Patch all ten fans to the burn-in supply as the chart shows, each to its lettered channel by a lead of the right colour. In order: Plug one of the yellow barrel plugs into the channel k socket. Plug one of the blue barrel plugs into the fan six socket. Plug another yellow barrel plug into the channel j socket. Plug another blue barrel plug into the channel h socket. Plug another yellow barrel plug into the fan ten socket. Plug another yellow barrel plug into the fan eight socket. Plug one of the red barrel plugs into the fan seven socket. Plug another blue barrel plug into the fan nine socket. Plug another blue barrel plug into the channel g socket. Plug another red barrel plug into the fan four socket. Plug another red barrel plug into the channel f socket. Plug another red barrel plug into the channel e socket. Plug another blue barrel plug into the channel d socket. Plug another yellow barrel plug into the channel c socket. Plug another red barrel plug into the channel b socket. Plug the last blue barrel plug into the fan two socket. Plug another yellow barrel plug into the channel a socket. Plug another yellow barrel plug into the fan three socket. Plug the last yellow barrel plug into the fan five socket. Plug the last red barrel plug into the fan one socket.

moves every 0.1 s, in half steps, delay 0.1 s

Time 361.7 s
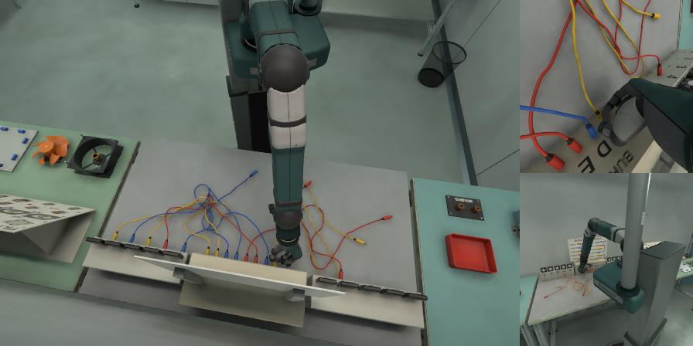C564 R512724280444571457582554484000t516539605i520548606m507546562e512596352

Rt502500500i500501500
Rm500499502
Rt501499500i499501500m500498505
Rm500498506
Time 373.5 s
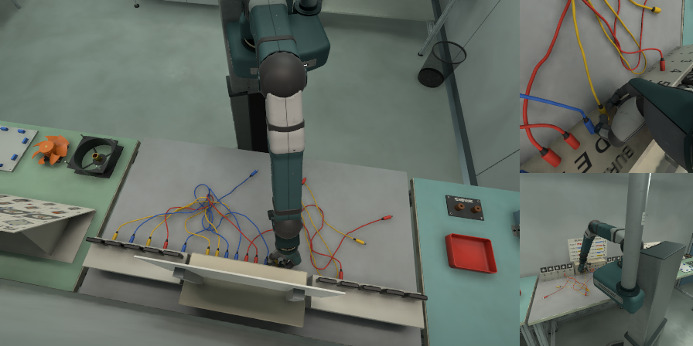C564 R511725276444573461582556486001t520534606i519556608m507545563e511600351

R497496490
hold
hold
R498496494497500500500
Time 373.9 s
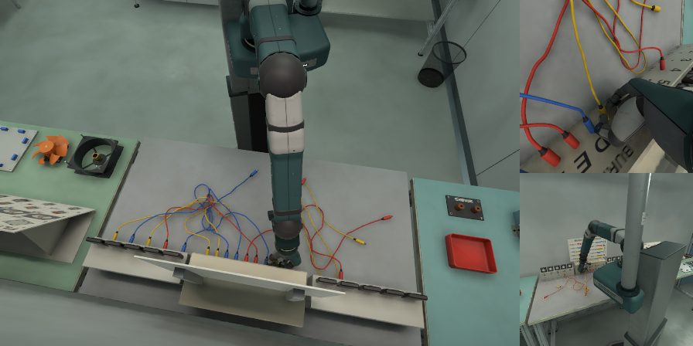C564 R511725276444573461582556486001t520534606i519556608m507545563e511600351

R499496498
R500496503
R500496507500500500500
hold
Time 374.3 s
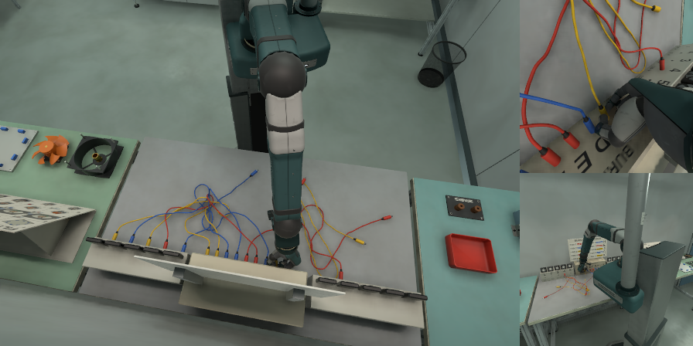C564 R511725276444573460582556486001t519534606i519556609m507545563e511599351

Rt500511494i502489492
Rt501504498i501496497
Rt501499500i500501500
Rt501496502i499503500
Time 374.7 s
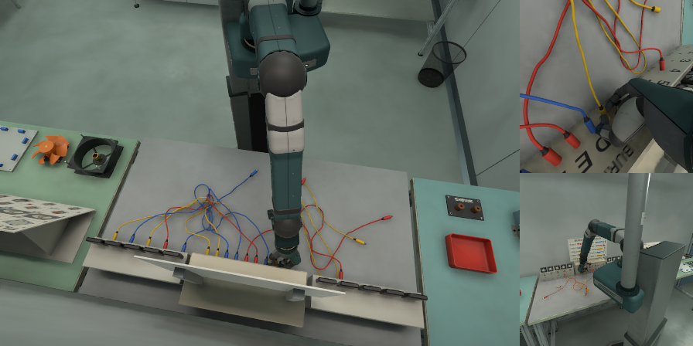C564 R511724276444573460582556486001t518535606i519557609m507545563e511599351

Rt501494502i499505500
Rt500494500i499507499m500499505
Rt499499499i499505499m500499506
Rm500500506
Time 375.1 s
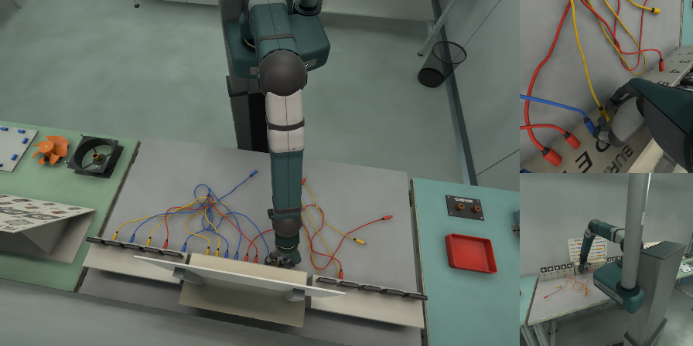C564 R511724277444573460582556486010t519529607i518564608m507544566e511598352

Ri499500500m500500506
Ri500499500m500500505
Rm500499504
Rm500500502
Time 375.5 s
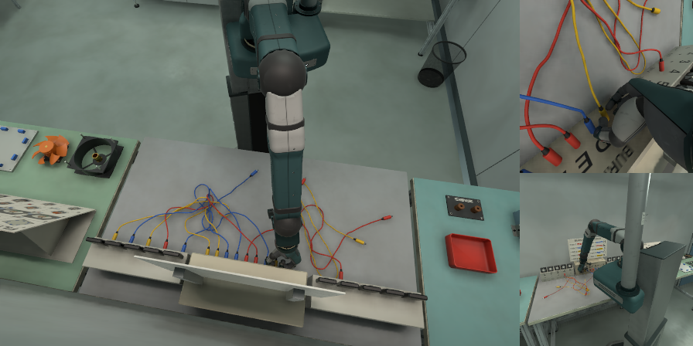C564 R511724277444573460582556486008t518530607i518564608m507543573e511598352

hold
R501500502
R507492510500498500500
R514482520t499496500i499504500
R518472529500496500500
